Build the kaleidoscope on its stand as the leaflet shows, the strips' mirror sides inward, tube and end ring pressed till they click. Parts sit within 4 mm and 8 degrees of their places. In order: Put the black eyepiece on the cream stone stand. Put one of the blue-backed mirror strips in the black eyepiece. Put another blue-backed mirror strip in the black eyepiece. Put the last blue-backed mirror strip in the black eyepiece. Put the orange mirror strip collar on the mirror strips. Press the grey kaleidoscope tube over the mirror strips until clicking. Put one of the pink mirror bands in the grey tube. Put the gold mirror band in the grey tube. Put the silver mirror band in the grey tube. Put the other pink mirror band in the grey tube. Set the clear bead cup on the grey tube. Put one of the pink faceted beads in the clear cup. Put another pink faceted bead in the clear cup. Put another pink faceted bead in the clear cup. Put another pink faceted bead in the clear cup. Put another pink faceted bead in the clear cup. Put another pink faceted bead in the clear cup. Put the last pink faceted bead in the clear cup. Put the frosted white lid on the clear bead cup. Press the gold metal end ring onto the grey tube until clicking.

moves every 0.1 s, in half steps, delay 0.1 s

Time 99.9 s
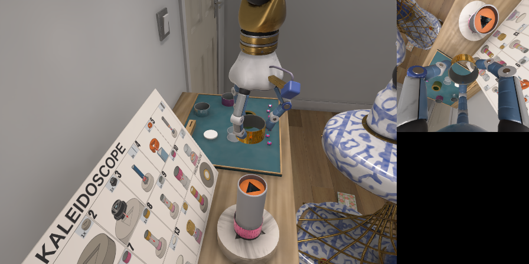C538 R523574351500600501401500512053t500466646i531518646m470517646e596504389

R480514411
R486530438
R493536470
R499526491497500501500
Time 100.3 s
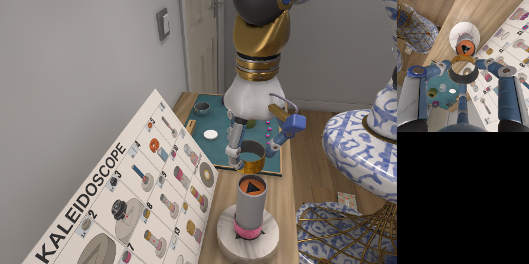C538 R519578335500600501401500513053t500466646i531518646m470517646e588511380

hold
hold
hold
hold
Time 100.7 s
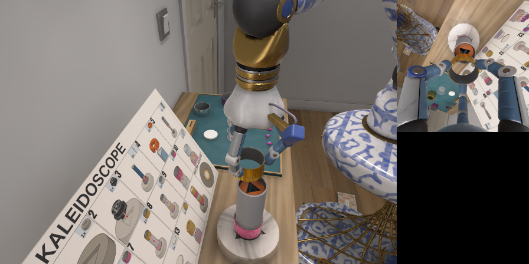C538 R519580335500600500401500513053t500466646i531518646m470517646e587512379

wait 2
R503500484
R508502471
R508510471
R507518481
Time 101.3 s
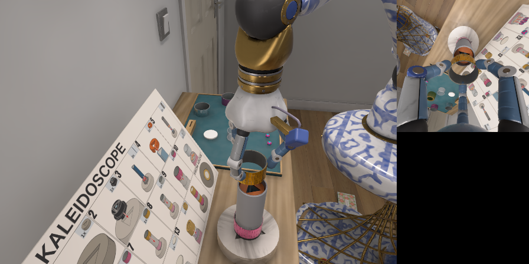C538 R520580332500600500401500513053t500466646i531518646m470517646e587512378

R503520491
R501518496
R500518500
R500516500
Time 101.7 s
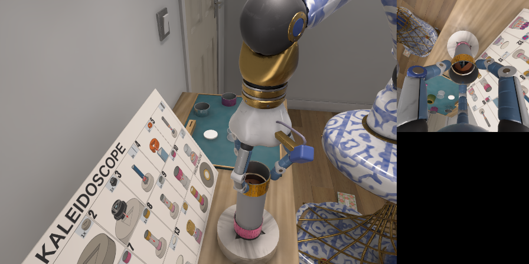C538 R521584329500600500401500513053t500466646i531518646m470517646e587513376

R500510500
hold
hold
hold
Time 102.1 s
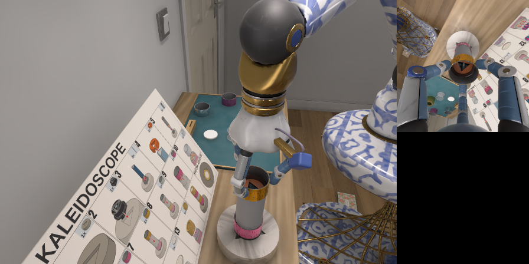C538 R521587329500600500401500513053t500466646i531518646m470517646e586513376

R500522500
R500548500
R499568502
R499574502
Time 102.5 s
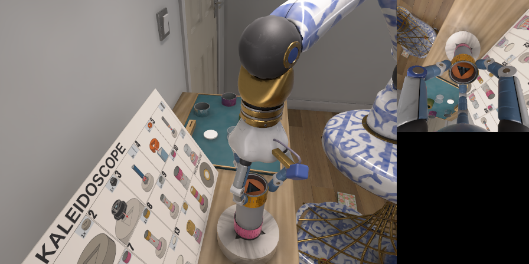C538 R521593329500600500401500513053t500466646i531518646m470517646e586514376

R499572502
R500562500
R500544500
R500526500
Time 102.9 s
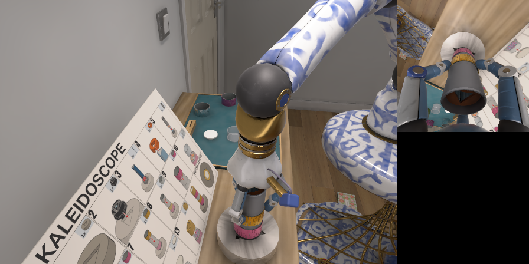C538 R521607329500600500401500512053t500466646i531518646m470517646e582517375

R500512500
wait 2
R500500500t500506499i492496498m508496498
Rt500501500i500500501m501500500
Rt500499500i501500500m499500500
Rt500499500i501501500m499501500
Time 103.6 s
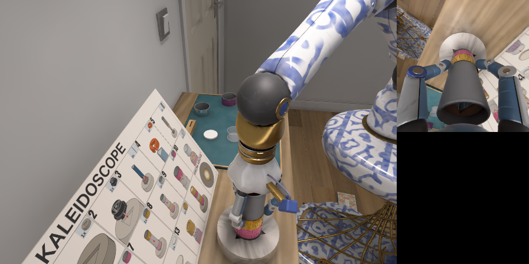C538 R521609329500600500401500512056t500465646i532518647m469518646e582518375

Rt500498500i501501500m498501500
Rt500498500i502501500m498501500
Rt500491500i507504500m494504500
Rt500492500i506503500m494504500
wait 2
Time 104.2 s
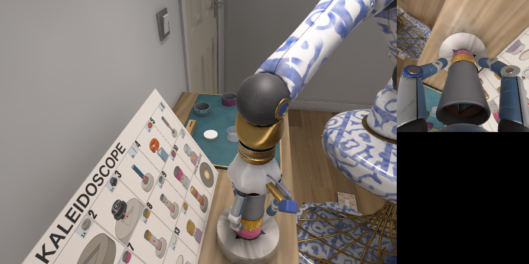C538 R521610329500600500401500512070t500457646i537522647m463521646e582518375

R502476501
R502450501
R499422502
R499406504
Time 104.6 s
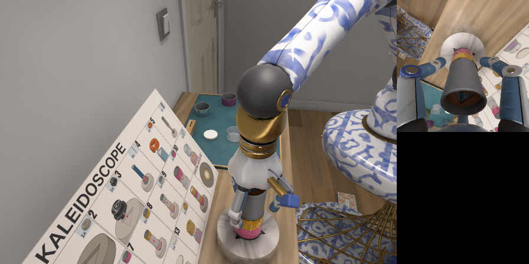C538 R521605329500600500401500512073t500455646i539522646m461522646e583517375

R498400512
R496408528
R491444562
R485482592
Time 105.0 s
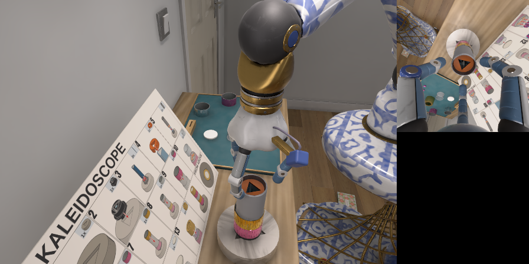C538 R520585332499600500401500513073t500455646i539522646m461522646e587512378

R481508608
R481520608
R482528606
R483532604
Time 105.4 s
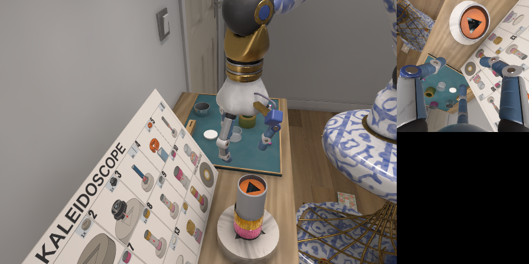C538 R517585352500600499401500513073t500455646i539522646m461522646e589508387

R483534604
R484534607
R484534607
R483532604
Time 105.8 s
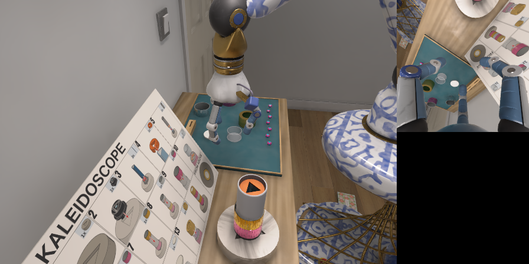C538 R513592374500600499401500512073t500455646i539522646m461522646e589508396

R483532604
R483532604
R483534604
R483532604
